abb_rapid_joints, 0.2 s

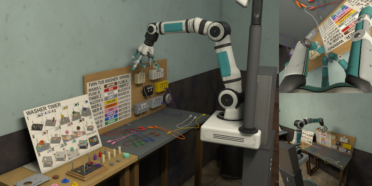R joints 11 8 87 -2 59 4, 651 -121 407, 41 -11 -90, 88 -22 43, 19, tips 0 -17 133, 109 -35 133, 11 14 133, -12 14 133, -113 -37 130. Torso joints 642. Base. Camera -268 1811 721, 42 -88 -22, -90 -43 0
MoveAbsJ [11.1,8.2,87.0,-1.6,59.5,3.6], vmax, fine, tool0;
g_MoveTo 19.5;
Set_thumb [0.0,-17.1,132.6];
Set_index [109.1,-35.0,132.8];
Set_middle [11.2,13.7,132.8];
Set_ring [-11.6,14.2,133.0];
Set_little [-112.5,-36.6,129.5];
Set_torso [642.4];
Set_base [0.0,0.0,0.0];

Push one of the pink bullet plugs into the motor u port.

MoveAbsJ [11.2,7.2,81.2,0.1,61.2,-0.5], vmax, fine, tool0;
g_MoveTo 4.5;
Set_thumb [0.0,-17.0,132.8];
Set_index [112.3,-36.0,129.5];
Set_middle [1.8,12.8,129.0];
Set_ring [-1.2,11.3,127.6];
Set_little [-112.9,-36.7,129.4];
Set_base [0.1,0.0,0.0];
